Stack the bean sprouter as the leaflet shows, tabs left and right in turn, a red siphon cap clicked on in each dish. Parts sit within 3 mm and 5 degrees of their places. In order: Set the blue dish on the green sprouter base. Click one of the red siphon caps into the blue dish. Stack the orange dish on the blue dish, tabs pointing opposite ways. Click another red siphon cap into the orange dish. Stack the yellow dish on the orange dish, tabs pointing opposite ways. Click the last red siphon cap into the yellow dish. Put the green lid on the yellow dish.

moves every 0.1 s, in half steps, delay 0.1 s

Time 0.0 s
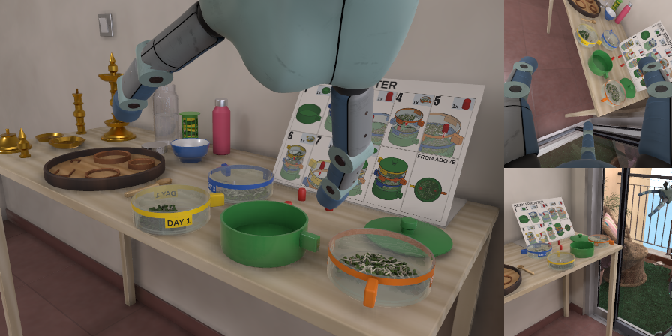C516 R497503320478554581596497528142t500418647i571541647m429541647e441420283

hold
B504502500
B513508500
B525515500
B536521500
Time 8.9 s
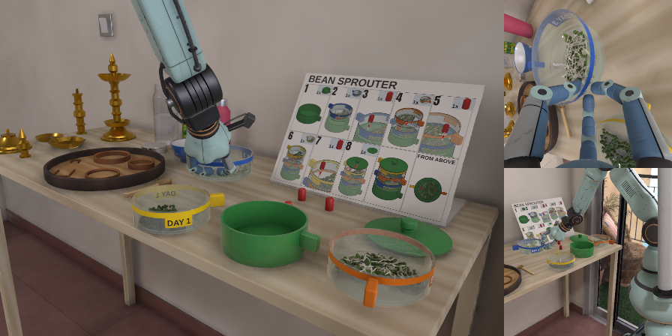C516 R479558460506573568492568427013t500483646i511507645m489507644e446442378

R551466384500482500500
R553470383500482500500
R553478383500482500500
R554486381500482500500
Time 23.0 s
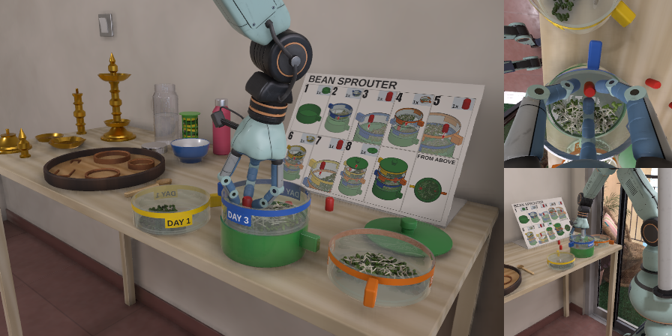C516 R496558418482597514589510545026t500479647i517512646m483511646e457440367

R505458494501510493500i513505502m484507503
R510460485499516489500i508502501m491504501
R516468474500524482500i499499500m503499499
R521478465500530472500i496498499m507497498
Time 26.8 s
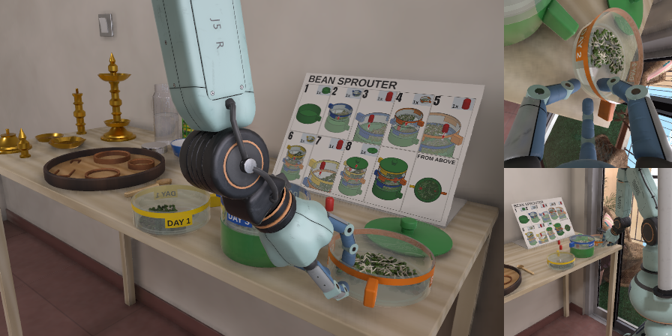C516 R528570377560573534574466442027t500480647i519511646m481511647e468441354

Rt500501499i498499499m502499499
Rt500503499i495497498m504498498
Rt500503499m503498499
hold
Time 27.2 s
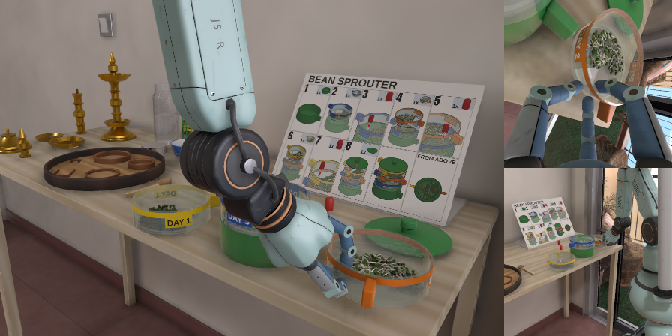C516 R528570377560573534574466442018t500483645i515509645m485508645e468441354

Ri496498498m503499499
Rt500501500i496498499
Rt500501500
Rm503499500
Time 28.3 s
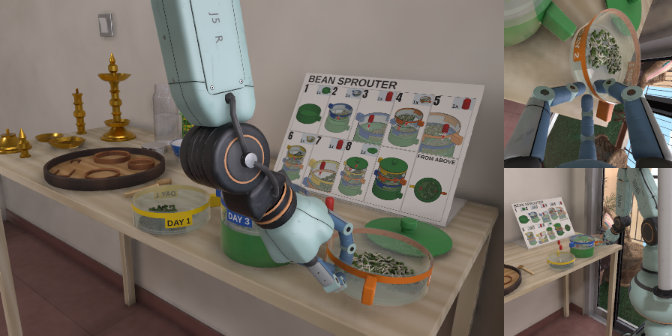C516 R528568377560573534574466442013t500487645i514508646m488506645e466440353

R493424505500488500500i495497497
R491410508500478500500
R488402511503470500500
R484412513501462498500
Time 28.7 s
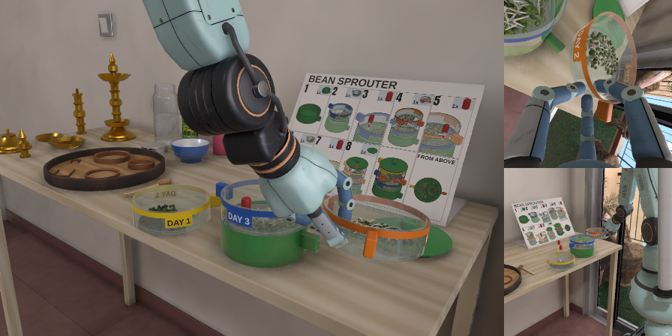C516 R526550378555573540581466451013t500487645i515508646m488505644e454430347

R480430518500456500500
R478452521500446500500
R475472524500440500500
R473486527502436501500
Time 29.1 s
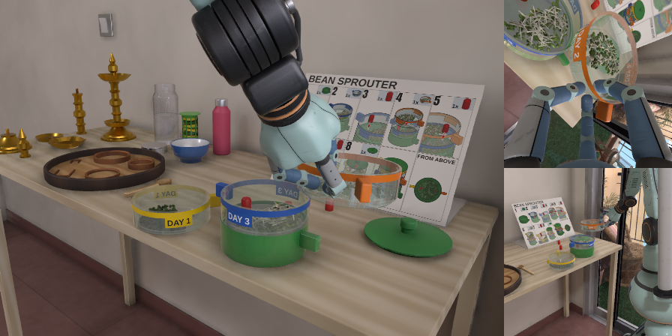C516 R521537383538573557592465482013t500487645i515508646m488505644e443424341

R471496526502434501500
R472502524502436501500
R474504525502438501500
R478510523502446501500
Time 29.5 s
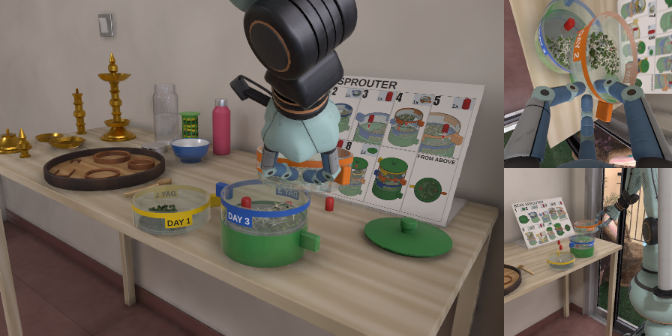C516 R514536388508573568590466526013t500487645i515508646m488505644e450426340

R481514520500456500500
R484516516500466500500
R490514512502476501500
R495510506502486501500
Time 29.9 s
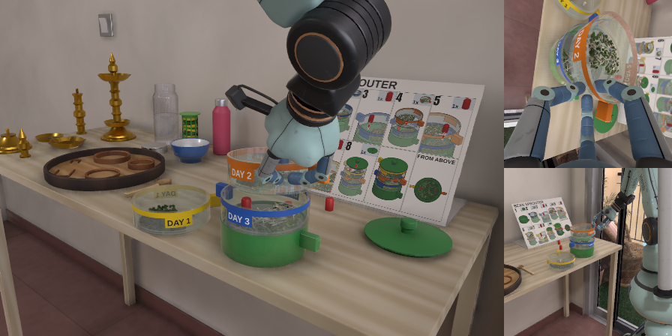C516 R510539392487574567578466552013t500487645i515508646m488505644e457430342

R497506503503492500500
R499502502503496500500
hold
hold
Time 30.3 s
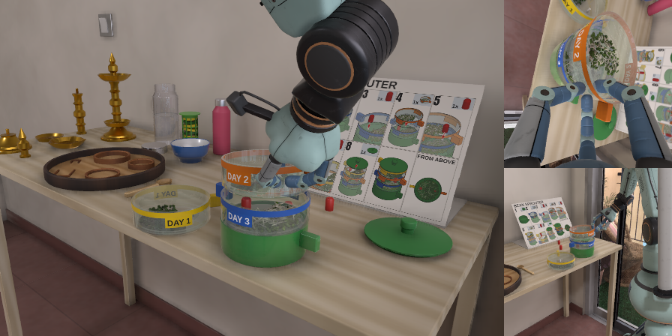C516 R509540393483573566575466556013t500487645i515508646m488505644e460432343

R500506500504498501500
R501512498509498502500
R503518497512498502500
R500518497512496502500
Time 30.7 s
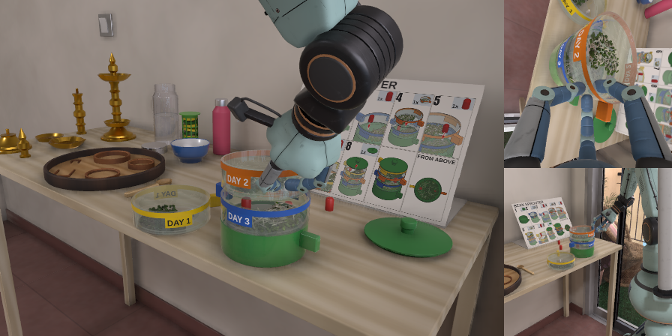C516 R509542393482570569575464556013t500487645i515508646m488505644e462433343

R498518499
R500516500
R500514500
R500512500
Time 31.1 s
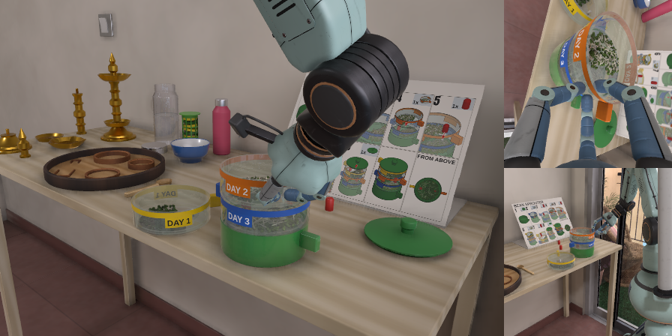C516 R509546393480567571574463556013t500487645i515508646m488505644e467436343

Rt500498500i498499498m499502500
Rt500492501i503502500m494505502
Rt500488502i507504501m490507503
Rt500490502i507504501m490507503
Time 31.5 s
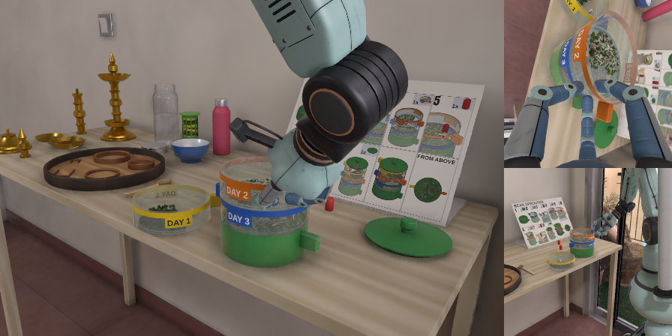C516 R509547393480567571574463556020t500482645i516509646m485508645e468437343

Rm494504501
hold
Rt500499500
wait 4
R500482500
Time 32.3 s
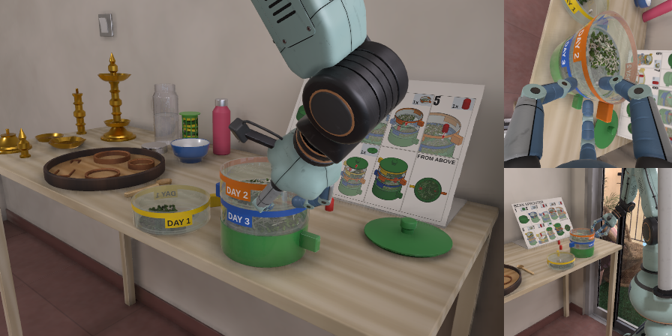C516 R509547393480567571574463556036t500474647i523513647m478513646e468437343

R502462501500498497500t500504500i496498500m503498500
R502442507502500488500t500504499i495498499m504498499
R506430515502502481500t500503500i497498500m503498500
R513430534504506470500t500503499i496498499m503498499
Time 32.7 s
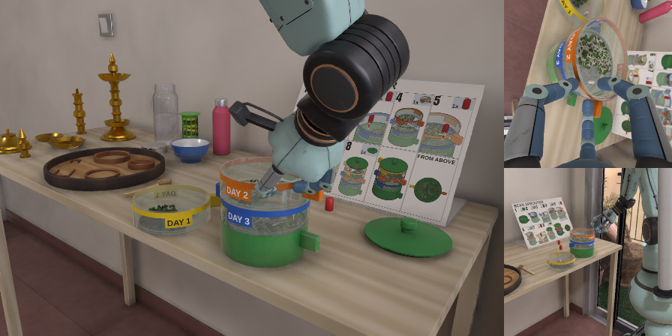C516 R509540393483568572573460556030t500477647i520512647m479512646e462433342

R524440556503512458500t500499500i501500500m499501500
R531458575501520454500t500499500i501500500m500500501
R537474587498528452500
R541486591493534455500
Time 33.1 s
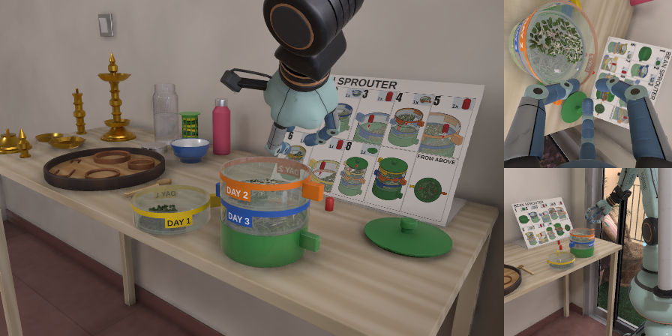C516 R515527404508568573563440549028t500478646i519511646m481511646e448426344

R540492590486536463500
R533500579485534474500
R526510566486532486500
R523514550487526494500
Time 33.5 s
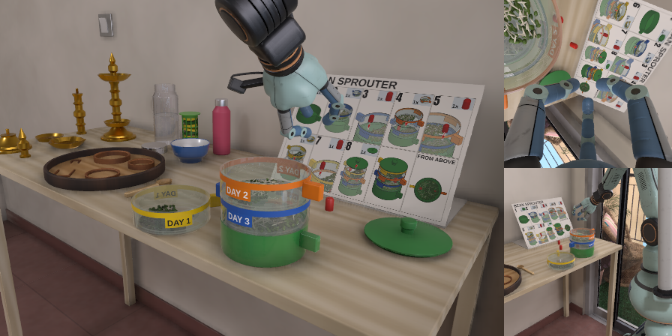C516 R524525423543566562556427540028t500478646i519511646m481511647e442426351

R518516541487520500500
R518516535490520502500
R516518534489520504500
R516520534489518507500
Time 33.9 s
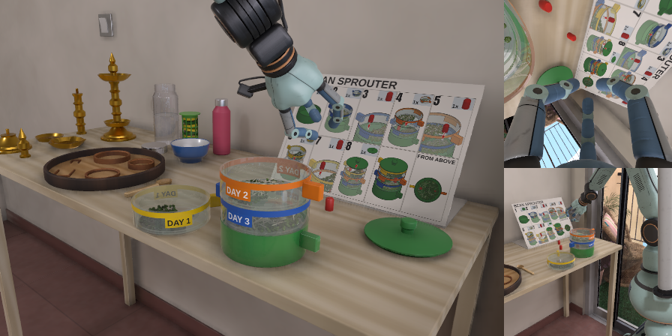C516 R528529432553570547561430536028t500478646i519511646m481511647e444430358

R517524532490518510500
R521534538489520517500
R523546545487524523500
R528566551486524530500
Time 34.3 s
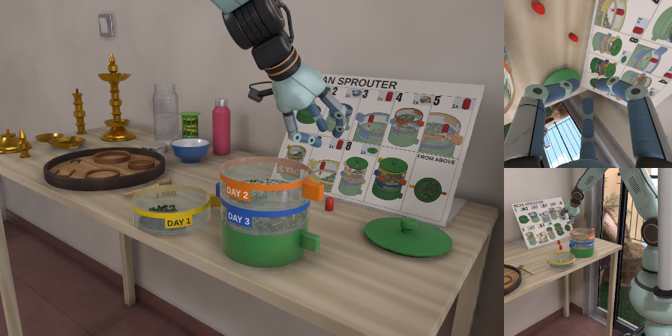C516 R532534439553578533571438533028t500478646i519511646m481511647e449436367

R528580554488522534500
R523582548489516530500
R518574535489508520500
R514556524491502511500
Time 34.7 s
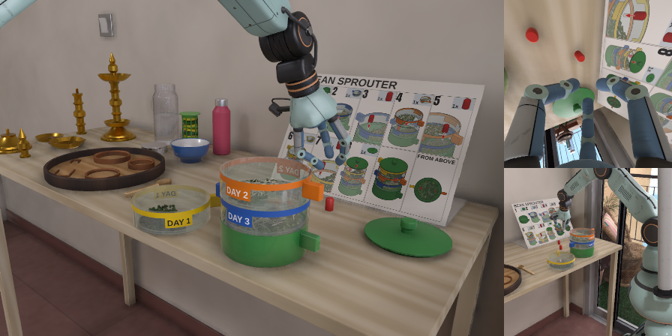C516 R537551449537591517588460526028t500478646i519511646m481511647e461455381

R510542519493502505500
R505526512494502501500
R503516505
hold
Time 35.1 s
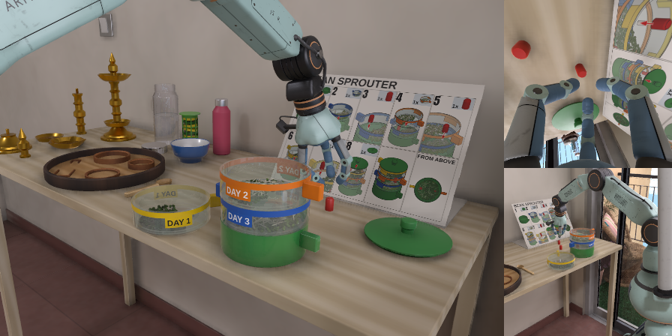C516 R539561454532594510590466526028t500478646i519511646m481511647e466467387

hold
hold
R500518503
R500536503
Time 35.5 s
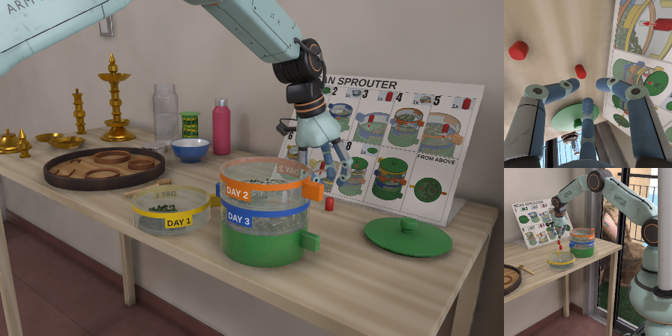C516 R539561454533594510590466526028t500478646i519511646m481511647e466468388

R499544502
R500542500
R500532500
R500518500
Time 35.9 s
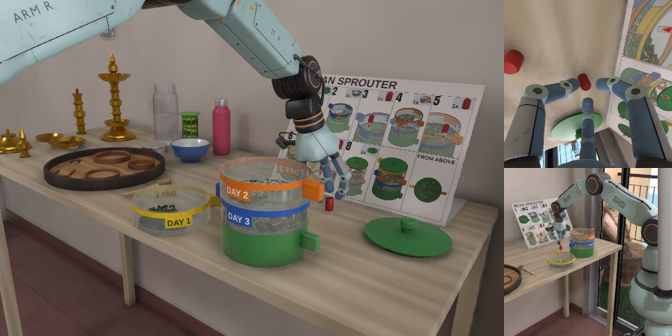C516 R539570454533594510590466526028t500478646i519511646m481511647e468472389

hold
hold
R500500500t500504500i496498500m505497499
hold
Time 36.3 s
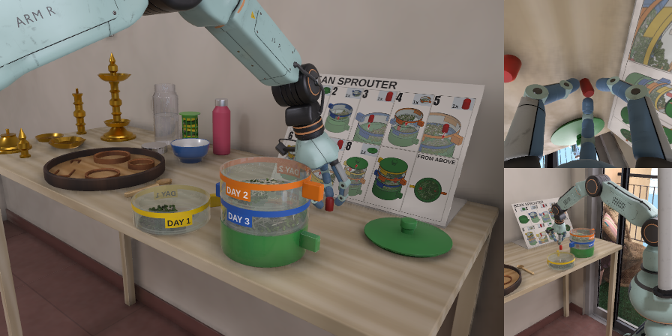C516 R539572454533594510590466526028t500478646i519511646m481511647e468474390

Rt500504500i496498500m505497499
Rt500504500i496498500m504498500
Rt500504500i496498500m503498500
Rt500504500i496498500m504498500
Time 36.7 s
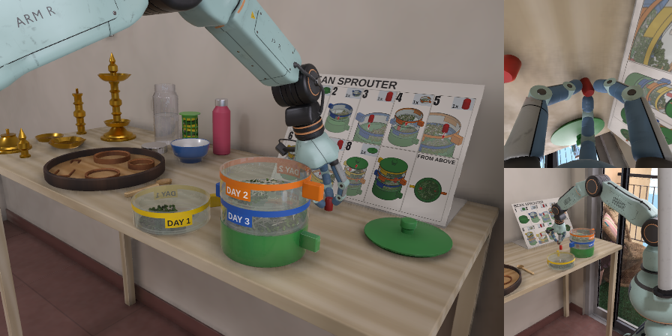C516 R539572454533594510590466526017t500483646i515508647m487508646e468474390

Rt500501499i498499499m502499499
Rt500505497i493496496m507496496
Rt500509496i488493493m512493493
Rt500510495i486492492m513493492
Ri487493493
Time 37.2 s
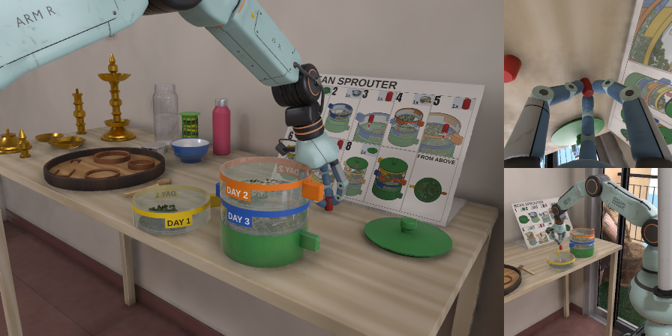C516 R539572454533594510590466526014t500485646i513507646m488507646e468474390

hold
hold
R500482500m512493494
R498462496
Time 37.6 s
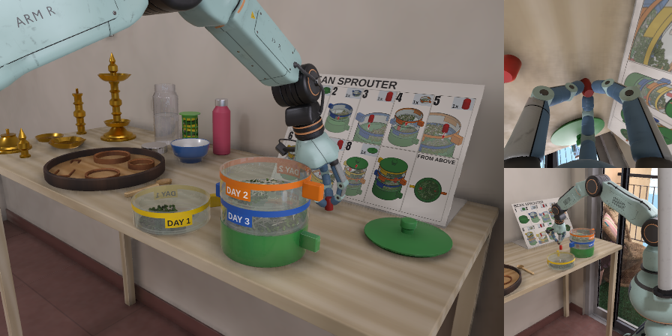C516 R539572454533594510590466526013t500485646i513507646m489507645e468474390

R488446483500510500500
R478436467500520503500
R468424448500530503500
R461416434499540504500
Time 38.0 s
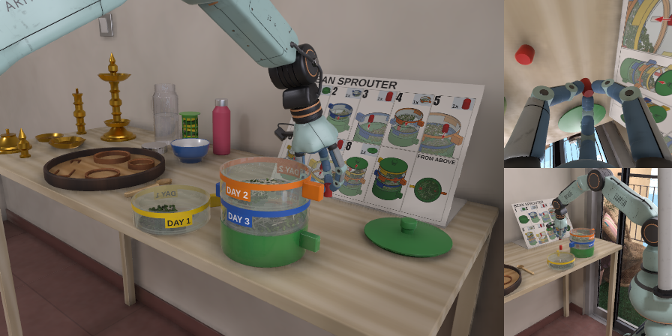C516 R537562450533594508592466520013t500485646i513507646m488507646e465465387

R456414428499544504500
R456414425497546503500
R456418425497544503500
R456428428499544504500
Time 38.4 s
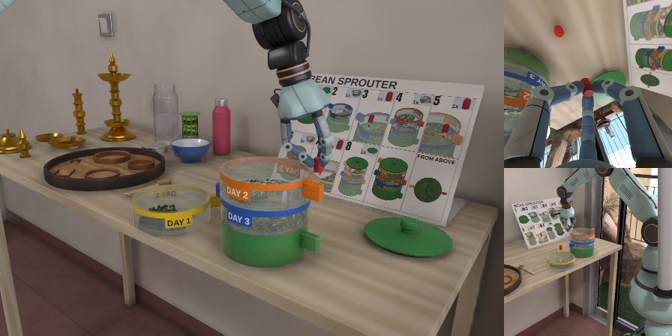C516 R528544435532595498594468491013t500485646i513507646m488507646e456447377

R459452430499542504500
R462476433499540504500
R462502433500540503500
R464520437500538503500
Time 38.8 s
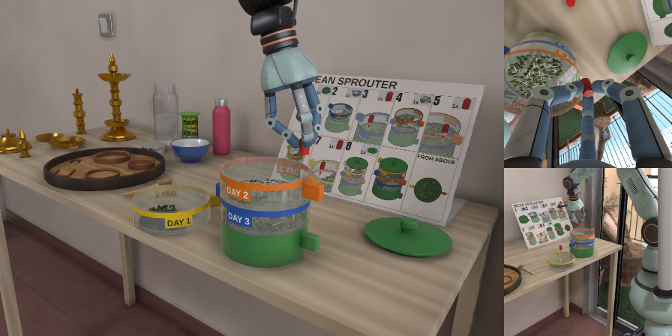C516 R519533419528595489588470462013t500485646i513507646m488507646e448436368

R471526450500530503500
R480524465499522502500
R488518477499514502500
R492510488499508502500
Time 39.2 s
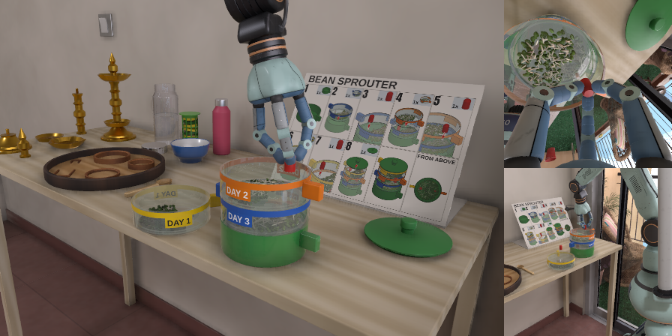C516 R512537408523596484577472443013t500485646i513507646m488507646e446433364

R497504495
R498502499500500500500
R500500500
hold
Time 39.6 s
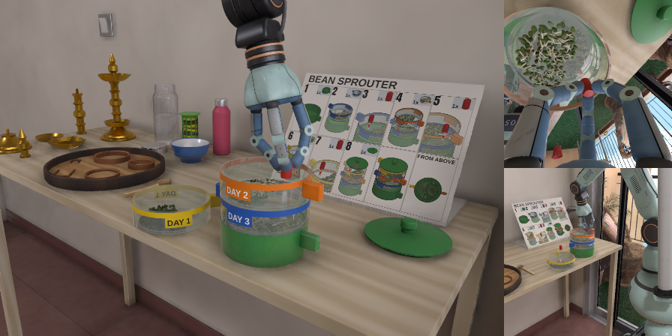C516 R511539406522596483575472440013t500485646i513507646m488507646e446433364

R500502500
R500512500
R500522500500498500500
R500524500
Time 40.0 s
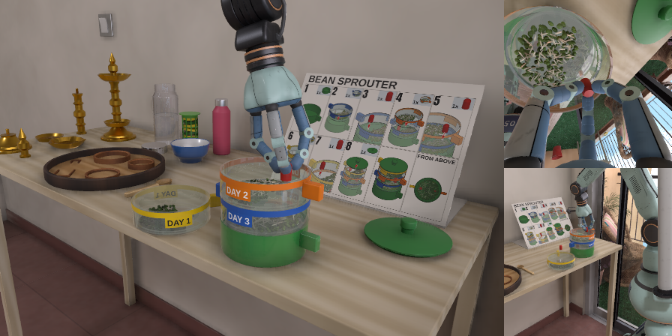C516 R511540406522596483575472441013t500485646i513507646m488507646e446433364

R498522499
R498520499
R500520500
R500516500
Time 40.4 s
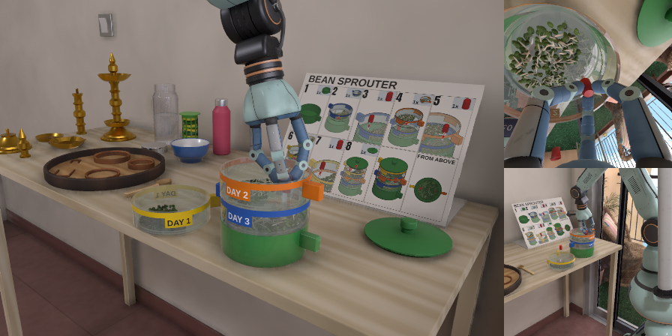C516 R511545406523596483576472441013t500485646i513507646m488507646e448435366

R500512500
Ri487494493m512493493
hold
R500500500
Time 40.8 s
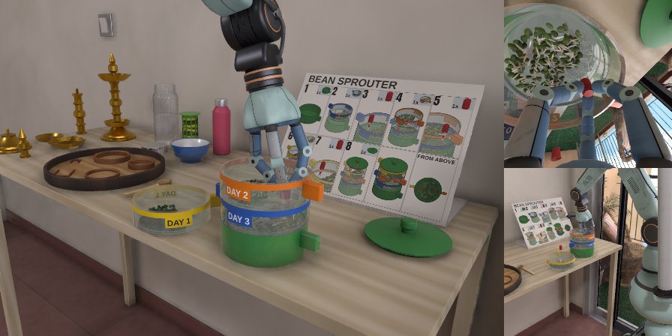C516 R511547406523596483576472441013t500485646i513507646m488506646e448436367

hold
R500502500t500511494i483492490m516491490
R500506500t500520489i473486481m526485481
R500510500t500525484i468483473m532482473
R501514498t500526484m532482472
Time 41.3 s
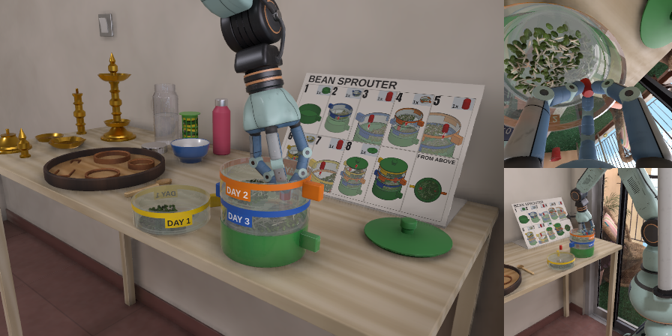C516 R511548406523596483576472441011t500486645i512507645m489506646e449436367

R503514500
R501518498i469482474
R501518498t500524485
R503518500
